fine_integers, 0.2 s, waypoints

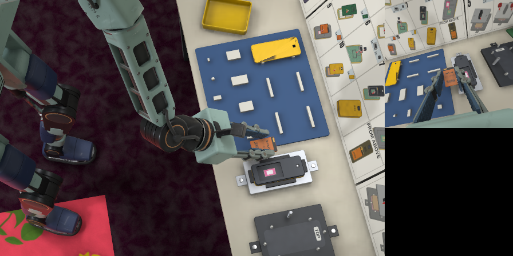R 669 -49 900, 65 27 -72, 38 -92 0, 33. Camera 654 -508 2194, -10 34 -94, 98 18 -4
66903,-4924,90045,-27283,-5425,-11115,3323

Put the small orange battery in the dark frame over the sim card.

68493,-8163,88945,-27399,-5191,-11112,2963
